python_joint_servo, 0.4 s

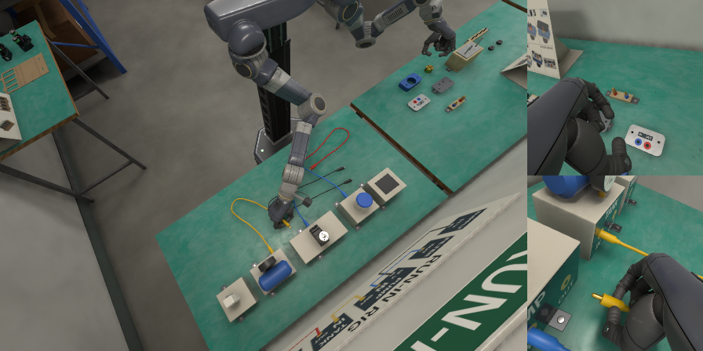R joints -28 53 83 80 -64 -50 49, 558 -425 38, 35 2 -94, 4 -100 -1, 2, tips 18 34 106, 18 56 109, 6 45 63, -10 43 56, -22 42 51. L joints 83 44 -39 116 43 -101 36, 408 443 229, 25 -27 -93, -73 -69 0, 14, tips 17 -26 107, 17 -67 108, 6 -43 74, -10 -40 66, -22 -39 59. Torso joints 578. Base. Camera 716 -514 1004, -37 13 -92, 57 81 -11
right.servo_j([-0.494, 0.930, 1.443, 1.399, -1.110, -0.870, 0.860])
right.gripper.move(0.002)
right.move_thumb(0.018, 0.034, 0.106)
right.move_index(0.018, 0.056, 0.109)
right.move_middle(0.006, 0.045, 0.063)
right.move_ring(-0.010, 0.043, 0.056)
right.move_little(-0.022, 0.042, 0.051)
left.servo_j([1.450, 0.763, -0.686, 2.019, 0.755, -1.756, 0.634])
left.gripper.move(0.014)
left.move_thumb(0.017, -0.026, 0.107)
left.move_index(0.017, -0.067, 0.108)
left.move_middle(0.006, -0.043, 0.074)
left.move_ring(-0.010, -0.040, 0.066)
left.move_little(-0.022, -0.039, 0.059)
torso.move(0.578)
base.move(0.000, 0.000, 0.000)

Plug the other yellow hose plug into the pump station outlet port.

right.servo_j([-0.482, 0.932, 1.433, 1.357, -1.164, -0.862, 0.938])
right.gripper.move(0.000)
right.move_thumb(0.019, 0.048, 0.099)
right.move_index(0.022, 0.041, 0.099)
right.move_middle(0.006, 0.044, 0.063)
right.move_little(-0.021, 0.041, 0.052)
left.move_thumb(0.017, -0.027, 0.106)
left.move_index(0.017, -0.068, 0.108)
left.move_ring(-0.010, -0.040, 0.065)
left.move_little(-0.021, -0.039, 0.059)
